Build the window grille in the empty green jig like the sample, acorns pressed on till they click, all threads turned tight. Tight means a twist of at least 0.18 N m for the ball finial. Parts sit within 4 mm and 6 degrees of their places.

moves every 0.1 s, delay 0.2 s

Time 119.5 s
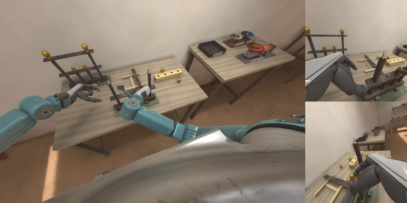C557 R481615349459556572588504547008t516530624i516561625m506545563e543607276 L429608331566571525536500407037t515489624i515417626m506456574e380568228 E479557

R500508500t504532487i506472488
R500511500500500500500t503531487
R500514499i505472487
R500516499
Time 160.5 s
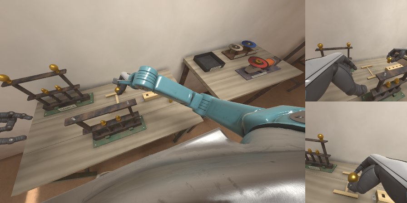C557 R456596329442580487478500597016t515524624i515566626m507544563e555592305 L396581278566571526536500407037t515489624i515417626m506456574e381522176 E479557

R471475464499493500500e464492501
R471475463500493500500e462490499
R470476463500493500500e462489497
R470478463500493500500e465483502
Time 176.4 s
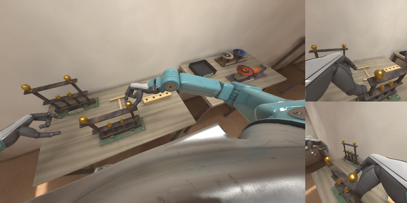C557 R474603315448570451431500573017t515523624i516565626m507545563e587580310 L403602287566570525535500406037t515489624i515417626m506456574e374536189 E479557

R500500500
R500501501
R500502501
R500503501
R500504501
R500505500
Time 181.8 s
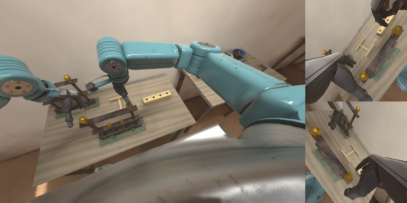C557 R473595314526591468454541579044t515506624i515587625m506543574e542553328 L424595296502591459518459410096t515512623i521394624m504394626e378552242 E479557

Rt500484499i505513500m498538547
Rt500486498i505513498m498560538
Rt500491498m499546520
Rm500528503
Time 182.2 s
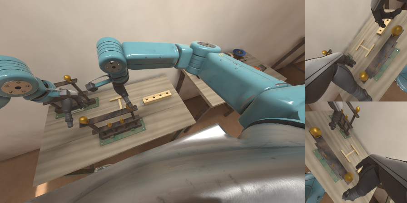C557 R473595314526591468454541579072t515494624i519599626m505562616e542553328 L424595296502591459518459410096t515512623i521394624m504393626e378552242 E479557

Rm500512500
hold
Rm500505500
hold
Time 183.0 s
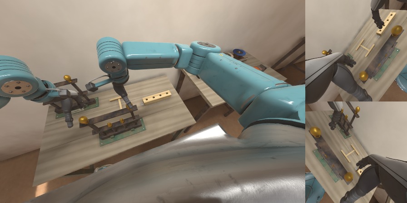C557 R472595314528591470450541576096t515489623i521605624m504606625e542552328 L424595296503591459521459411096t515512623i521395624m504394625e378552242 E479557

R499505496500451501500t500514500i500487500m500488500 L498505500500480500500t500485501i500515501m500513500
R499505496500446501500t500511500i500490500m500488500 L498505500500477500500t500487500i500513500m500513500
R500505495500444500500t500511500i500489500m500488500e504497501 L498505500500477500500t500488500i500512500m500512500
R501505496500444500500t500508500i500489500m500488500e503496501 L498505499500477500500t500487500i500511500m500512500
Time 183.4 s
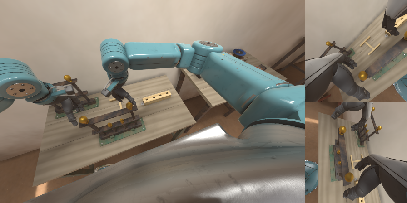C557 R472597314540591493414540530070t515506624i521589625m504593625e544552329 L424597296514591461544459420073t515497624i521410626m504408625e378554242 E479557

R502505496500444500500t500506500i500496500m500489500 L498506499500477501500t500493500i500505500m500510500e501501502
R503505496500444500500t500504500i500497500m500495500 L498505499500477501500t500495500i500505500m500505500e500495503
R504505497500444500500t500499500m500500499 L498505499500478500500t500501500i500501500m500499500e500494503
R504505498500444500500t500504500i500495500m500500499 L498505499500478500500t500495500i500505500m500501500e499491503
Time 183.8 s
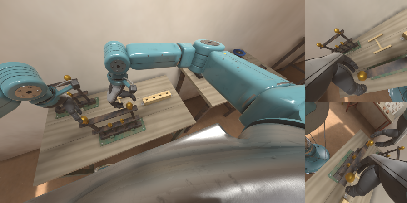C557 R473599313533591524419541458051t515514624i521580626m504580625e544552329 L424599296525591468568460439052t515487624i521419625m504420625e378554243 E479557

R504505499500444500500t500501500i500499500m500498500 L499505499500477500500t500499500i500502500m500502500e499493503
R505505500500444501500t500503500i500498500m500498501 L499505499500477500500t500495500i500503500m500502500e500495503
R505506501500444501500t500501500i500501500m500498501 L499506498500477500500t501487498i500509499m500505499e500495502
R505506501501444500500t500499500m500499500 L499505498500477500500t499500500i500499500m500501500e500496502
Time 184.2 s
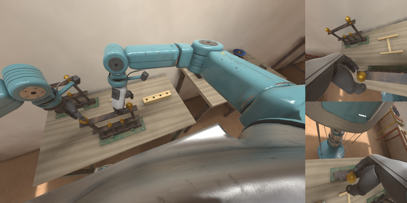C557 R474601313505591541474540412047t515516624i521577626m504579625e543551329 L423601296535591478584460464047t515484624i521423626m504421625e378551244 E479557

R504505502501444500500t500499500 L499505499500477500500t500503500i500498500e500496502
R503505503500444500500 L499505498500477500500e500495503
R502505504500444500500 L499505498500477500500i500498500e500499501
R502505504500444500500 L499505498500477500500e501503501
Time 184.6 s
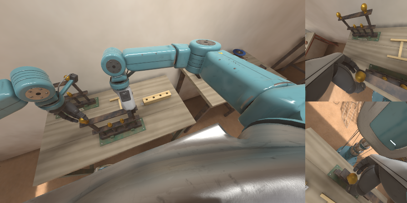C557 R474603314473591532546541421047t515515624i521577626m504578625e541551329 L423604296540591491591460494045t515483624i521423625m504423625e378549245 E479557

R501505504501446500500 L500505498500478500500
R500504504500456500500 L500504499500482500500
R500503503500468500500 L500503499500487500500
R500502502500482500500 L500502500500493500500
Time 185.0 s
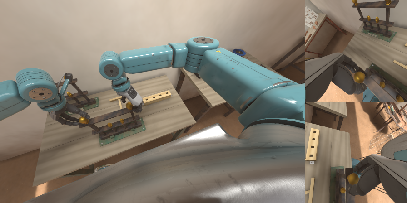C557 R474605315459591505587541473047t515515624i521577626m504578625e539549328 L423606295541591504589459522047t515484624i521422625m504423625e379551245 E479557

hold
R500500500 L500500500
hold
hold
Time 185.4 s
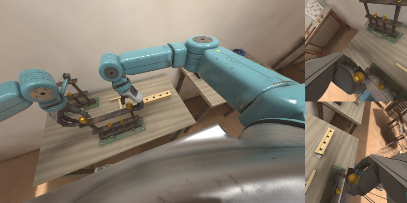C557 R474606315459591499590541487047t515515624i521577626m504578625e539549328 L423606295541591506587459528047t515484624i521422625m504423625e379551245 E479557

Rt500505500i500495500m500495500 Lt500495500i500505500m500505500
hold
Rt500505500i500494500m500495500 Lt500495500i500505500
Rt500504500i500494500m500495500 Lt500496500i500505500m500505500
Rt500504500i500494500m500495500 Lt500496500i500505500
Rt500504500i500494500m500495500 Li500505500m500505500
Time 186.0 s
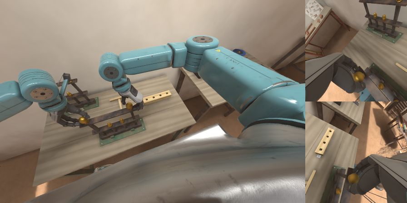C557 R474606315459591499590541487037t515520624i521572626m504573625e539549328 L423606295541591506587459528037t515479624i521427625m504427625e379551245 E479557

Rt500505500i500494500m500495500 Lt500501500i500505500m500505500
Rt500499500i500494500m500495500 Li500505500m500505500
Rt500499500i500496500m500495500 Li500505500m500505500
Rt500505499i500497499m500500499 Li500506500m500499500
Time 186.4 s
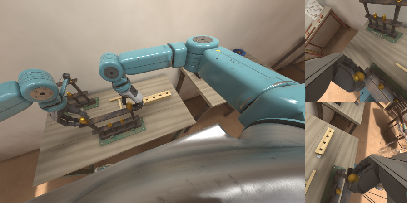C557 R474606315459591499590541487028t515523625i521565626m504567625e539549328 L423606295541591506587459528030t515478624i521433625m504433625e379551245 E479557

Rt501512498i500497498m500500499 Lt500495499i500502499m500500499
Rt501515497i500495498m500499499 Lt500490498i500503498m500501499
Rt501513497i499494498
Ri499492498m500496499 Lt500493499
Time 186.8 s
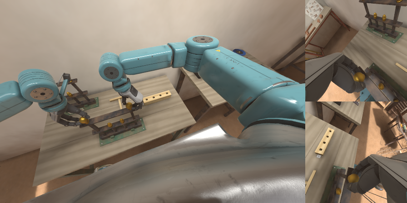C557 R474606315459591499590541487027t515524624i521564625m504567625e539549328 L423606295541591506587459528029t515479624i521436626m504434625e379551245 E479557

R500500499500506500500 L500500500500506500500i499504499
R500500498500517500500t501510498 L500500501500517500500
R500500497500532500500 L500500503500532500500m500502499
R499500496500546500500 L501500504500546500500i500505499
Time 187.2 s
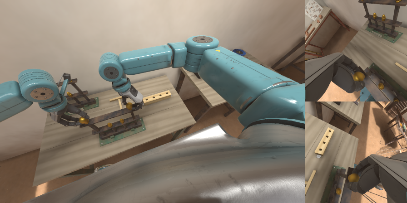C557 R474606315459591502590541482026t515525624i521564625m504567625e539549328 L423606295541591504589459522027t515477624i521435625m504434625e379551245 E479557

R498500496500554500500e504506500 L503500504500555500500e497491497
R498500495500557500500e506505500 L504500504500558500500e496490496
R497500496500558500500 L504499503500558500500
R496500497500558500500 L504499502500558500500
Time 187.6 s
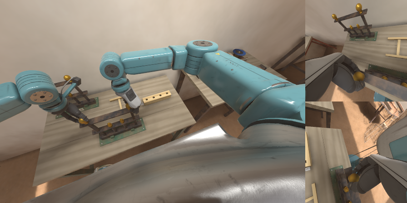C557 R474606314469591527559541430026t515524624i521564625m504567625e541552328 L423606296534591477583459462027t516477624i521436625m504435625e378548244 E479557

R495500498499558500500 L505500501500558500500t500493499m500503500
R495500499500558500500 L505500500500558500500
R495500500500558500500 L505500499500558500500t500492498i500506498m500503499e497494495
R496500500500558500500 L504500498500558499500e497494495
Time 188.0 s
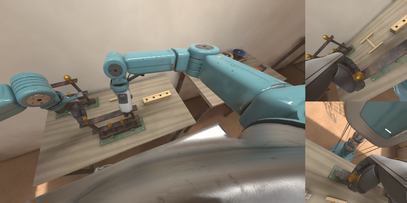C557 R474606314499591541487541410026t515524624i521564625m504567625e543555328 L424606296505591459527459413027t516477624i521436625m504435625e376547242 E479557

R496500501500558500500 L503500497500557499500t499491499i500507499m500504499e498495497
R496500503500558500500 L503500496500557500500t499491499
R497500504500558501500e503502500 L502499496500558500500
R498500504500558501500e502502499 L501500495500559500500i499507498
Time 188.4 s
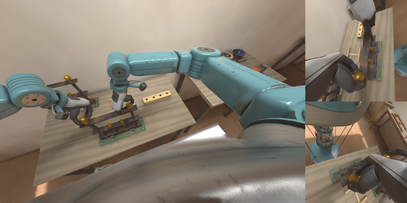C557 R473606313530591528424541449026t515524624i521564625m504567625e545557328 L425606296474591468454460421026t516477624i522436625m504435625e376545241 E479557

R499500504500558500500e501503499 L501500495500558500500m501504498
R500500504500558500500 L500500495500558500500t499491498
R501500505500558500500 L498500496500558500500
R502500505500558500500 L497500496500558500500
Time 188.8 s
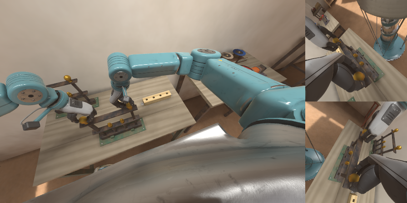C557 R472606314541591497411541522026t515524624i521564625m504567625e545558327 L425606295459591498410460482026t516477624i521436626m504435625e376544242 E479557

R503500504500558500500e494507496 L497500496500558501500
R503500503500558500500e494494501 L496500497500558501500
R504500502500558500500e494477506 L495500499500558500500
R505500502500558499500e493471507 L495500500500558500500
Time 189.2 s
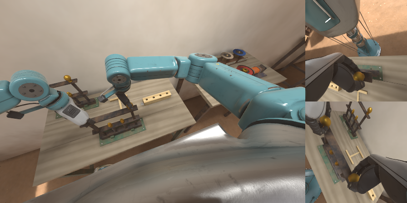C557 R473606315524591467457540581026t515524624i521564625m504567625e543560326 L424606294471591530427459554026t515476624i521436626m504435625e377544244 E479557

R505500501499558500500e493474505 L495500500500558500500
R505500500500558500500e493480503 L496500501500558500500
R505500499500552500500e494491500 L497499502500552500500
R503500499500541500500e497501499 L498499502500541501500
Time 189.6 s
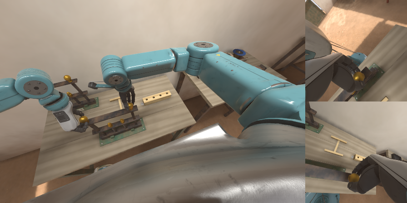C557 R473606315492591459531541586026t515524624i521564625m504566625e540549329 L423606294503591541491459591026t515477624i521436625m504435625e378543246 E479557

R502500499500526500500 L498500501500526501500
R501500499500512499500 L500500500500512500500
hold
hold
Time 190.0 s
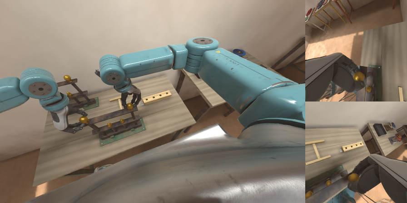C557 R474606315473591469569541560026t515524624i521564625m504566625e539550328 L423606295522591534537460584026t515477624i521436625m504435625e378542247 E479557

R500500500500498500500t502508499i500494499m500497499 L500499500500498500500t500492499i500505499m500504499
R499500500500495501500t501503500i500498500m500499500 L501499500500494500500t500497500i500502500m500501500
R499500500500487501500t500499500i500501500m500501500 L501500499500486500500t500501500i500499500m500499500
R498500501500477500500t499499500i500501500m500502500 L502500499500477500500t500502500i500499500m500499500
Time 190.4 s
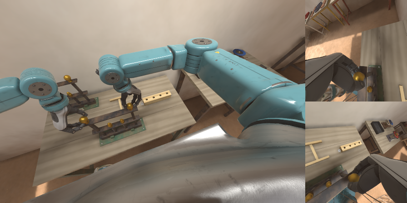C557 R474606315474591469569540560026t515524624i521564626m504567625e539550328 L423606295522591534536460584027t515477624i521436626m504435625e378542247 E479557

R497501501500462500500t499498500i500502500m500502500 L503500499500462500500t501502500i500498500m500498500e499500498
R496501500500449500500t499498500i500503500m500503500 L504500499500450500500t501502500i500498500m500498500
R496500500500443500500t499495500i500507500m500506500e505488503 L505500499500444500500t500505500i500493500m500493500
R495499499500443500500i500508500e505488503 L505500500500443500500t500503500i500491500
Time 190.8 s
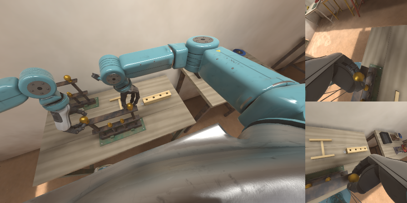C557 R473606315489591460538541583031t515522625i521566626m504568625e540548329 L424606295506591541499459591031t515479625i521434626m504432625e378543246 E479557

R495499498500443500500t500498500e505492502 L505500501500442500500t500501500i500493500
R496500497500442500500e506494502 L504500502500442500500
R497500496500442501500t500501500e507494502 L504500503500442500500
R498500496500442501500 L503500503500442500500t500499500
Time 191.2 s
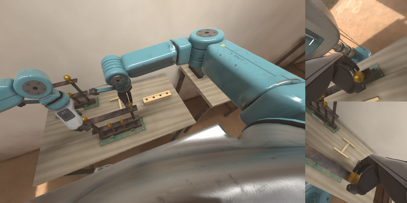C557 R472606314522591465465541584041t515518625i521574626m504574625e542544330 L424606295474591532432459560041t515482625i521425626m504426625e377544244 E479557

R499500496500442500500 L502500504500443500500
R500500495500443500500 L501500504500443500500e497499494
R501500495500443500500 L500500504500442499500e498498495
R502500496500442500500 L499500505501442500500
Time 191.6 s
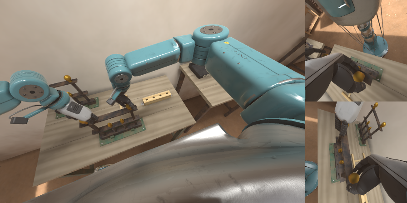C557 R472606314540591493414541530041t515519625i521575626m504574625e544543330 L425606295458591502409459490041t515481625i521425626m504426625e376545242 E479557

R503500496500442500500 L499500505500442500500
R504500497500442500500 L498500504500442500500
R504500498500442500500 L497500503500442500500
R504500498500442500500e495499499 L496500502501442500500e501501502
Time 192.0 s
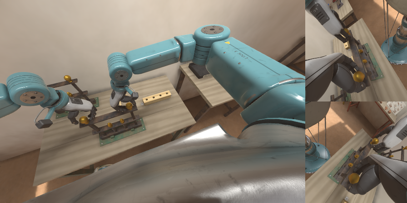C557 R473607313532591525420540456041t515519625i521575626m504574625e544543330 L425606296471591470447459426040t515481625i521425626m504426625e376546241 E479557

R505500499500442500500e494498499 L496500502501443500500e501501503
R505500501500442500500e494499499 L496500501500443500500e502502505
R505500502500442500500e494500499 L495500500500442500500
R504500502500442500500e494499499 L495500499500442500500
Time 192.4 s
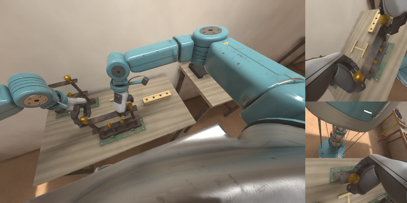C557 R474606313503591541479540411041t515519625i521575626m504574625e542543330 L424606296502591459519459411040t515481625i521425626m504426625e377546242 E479557

R503500503501443500500e492499498 L496500498500442500500
R503500504501443500500 L497500497500442500500
R502501504500442500500 L497500497500442500500
R501501504500444500500e493494499 L498500496500444500500
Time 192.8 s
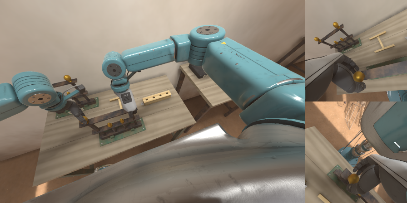C557 R474606314472591530552541425041t515519625i521575626m504574625e540543329 L424606296532591474579459455040t515481625i521425626m504426625e378548244 E479557

R500500504500454500500e496492500 L498500496500454501500
R500499503500466500500 L499500497500467501500
R500500501500482500500 L500500499500482500500
R500500500500494500500 L500500500500493500500
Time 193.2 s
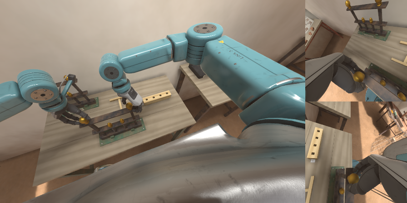C557 R474606314459591503589541478041t515519625i521575626m504574625e538540329 L423606295541591502590460518040t515481625i521425626m504426625e379551245 E479557

L500500500
hold
hold
Rt500506500i500493500m500495500 Lt500494500i500507500m500505500
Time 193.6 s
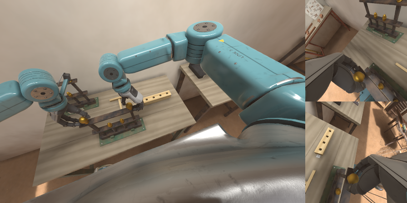C557 R474606314459591499591540487041t515519625i521575626m504574625e538540329 L423606295540591506587460528040t515481625i521425626m504426625e379552246 E479557

hold
Rt500506500i500493500m500495500 Li500507500m500505500
Rt500499500i500493500m500495500 Lt500500499i500508500m500505500
Ri500493500m500495500 Lt500501500i500507500m500505500
Ri500498499m500495500 Li500502499m500505500
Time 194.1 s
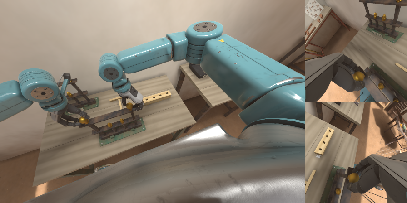C557 R474606314459591499591540487030t515523625i521568626m504569625e538540329 L423606296541591506587459528030t515477625i521432626m504431625e379552246 E479557

Rm500494500 Lm500505500
Rm500497500 Lm500506500
Rt501507499i499494499m500499499 Lt500495499i499507499m500501499
Rt501512498i499491499m500499499 Lt501490498i499509498m500501498
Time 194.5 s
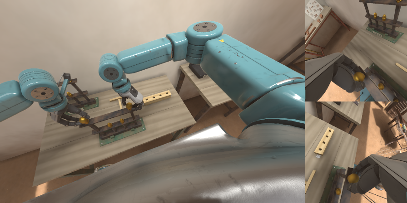C557 R474606314459591499591540487030t515520625i522565625m504564626e538540329 L423606295540591506587460528029t515479625i522434626m504436626e379552245 E479557

R500500499500506500500t501510498i500493499 L500500501500507500500t501491498i499507499
R500500498500517500500t500510498i500493498m500497498 L500500502500518500500t501491499i500507499m500502499
R500500497500532500500 L501500503500532500500t500491498m500503499e498493499
R499500496500546500500 L502500503500545500500i500508498
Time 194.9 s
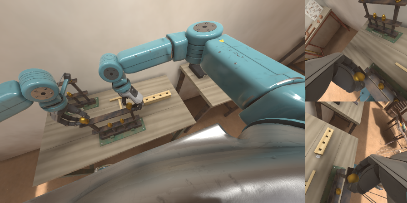C557 R474606314459591502590540481027t514522625i521563626m504565626e538541329 L423606296541591503589460522027t515478624i521436626m504436625e379551245 E479557

R498499496500554500500t502509498e505503501 L503500504500554500500
R498499496500557500500t503510498i499493498e506503501 L503500503500558500500t500491498
R497499496500558500500e506502501 L504500503500558499500t500490498
R496500497500558500500i499492498e509500502 L505500502500558499500t500489498
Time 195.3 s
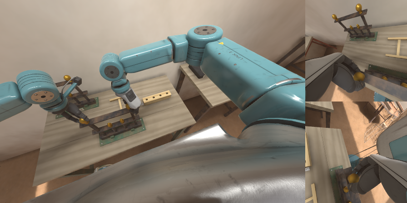C557 R474606314469591527559541430027t513522624i522563626m504565625e540543329 L424606296534591477583460462027t515478624i522437626m504436625e378548244 E479557

R496500498500558500500 L505500501500558500500i499508498
R496499499500558500500 L505500499500558500500
R496499500500558500500t503511498 L504500498500558500500t500488497i499509497e497494495
R496500501500558500500t503512498i499491497 L504500498500558500500e497493496
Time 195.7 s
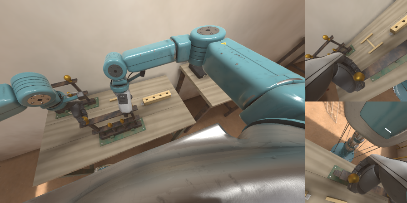C557 R474607313499591541487541410027t514522624i521563626m504565625e542543330 L425606296506591459527459413026t515478624i521436626m504436625e377547242 E479557

R496500502500558500500 L503500497500558500500
R496499503500558500500 L503500496500558500500
R497499503500558501500e503495501 L502500496499558500500
R498500504500558501500 L501500495499558500500
